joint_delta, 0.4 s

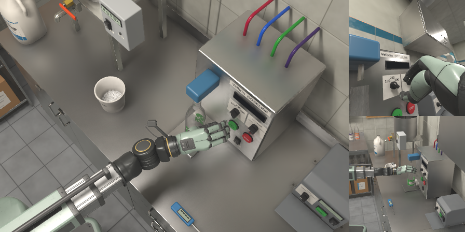R joints -13 88 52 52 -117 -27 154, 770 100 234, 92 19 -33, 38 -59 71, 27, tips 15 26 124, 21 68 125, 4 68 126, -13 69 122. Torso joints 508. Camera 431 -307 1269, 20 42 -89, 91 -42 0

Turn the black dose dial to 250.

R507490503503404485573501t500500500i500500500m500500500r500500500
